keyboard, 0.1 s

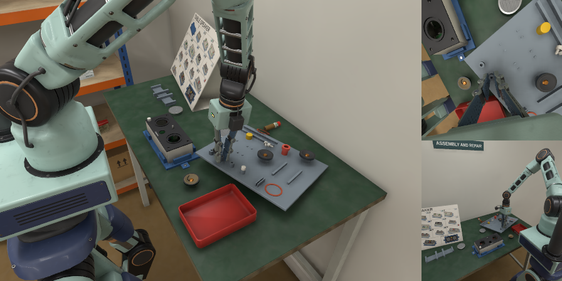R 14 564 651, -14 99 4, 91 11 41, 14. Base. Camera 635, -2 62 79, 100 3 0

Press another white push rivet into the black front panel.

> a1 f6 s1 l1 x13
